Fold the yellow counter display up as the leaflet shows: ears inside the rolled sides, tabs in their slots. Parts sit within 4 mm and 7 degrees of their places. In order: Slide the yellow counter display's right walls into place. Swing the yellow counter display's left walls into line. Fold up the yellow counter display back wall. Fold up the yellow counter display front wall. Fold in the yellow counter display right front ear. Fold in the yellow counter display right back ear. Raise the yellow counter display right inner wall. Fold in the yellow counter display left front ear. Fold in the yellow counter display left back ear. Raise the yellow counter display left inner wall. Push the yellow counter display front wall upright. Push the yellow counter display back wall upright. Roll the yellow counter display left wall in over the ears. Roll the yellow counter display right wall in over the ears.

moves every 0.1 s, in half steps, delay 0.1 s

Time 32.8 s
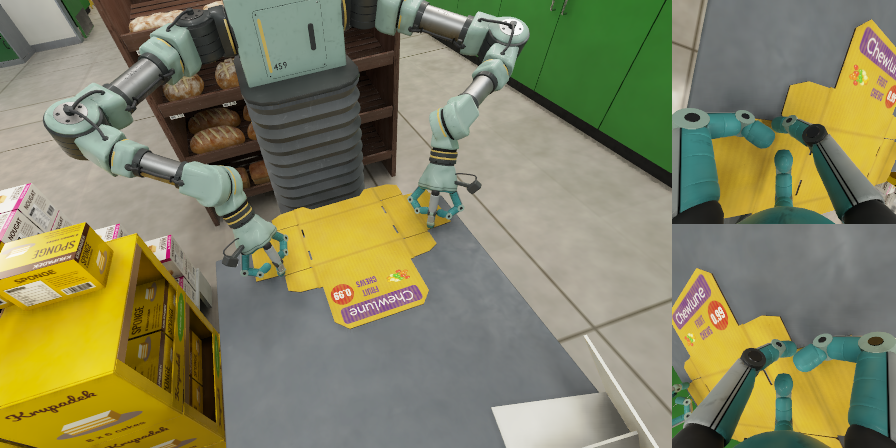C547 R455652358539588472440547565014t500507642i516510609m484509609e369573393 L541654388481587454467450420014t500493642i516490608m484490609e593583470

R545476497526540483500 L415478564495552509500e506492508
R544486499526542483500 L400486574493550510500t500503502e503500505
R544490501524544482500 L387496580490548512500e501512504
R540494498524544482500 L383504581488544513500e492524498
R539494497524544484500 L392514573490538512500e489534495
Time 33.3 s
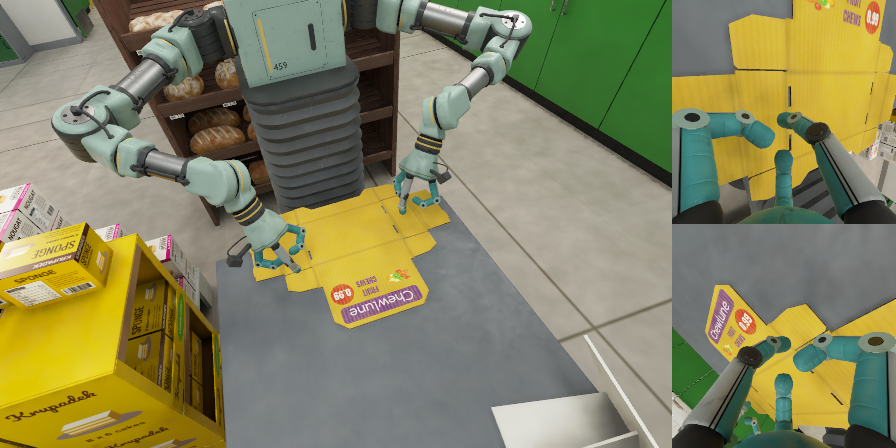C547 R464647357542588478465538585010t500500646i516510609m484509609e375574391 L525650400462584461445445437010t500500647i516490608m484490609e594582472

R535496496526544485500 L405520559491528510500
R533496494526544485500 L427522540494518506500
R530498490526544483500 L449522524
R527496487526542483500 L469514513
R523498486526542483500 L483508507499502502500
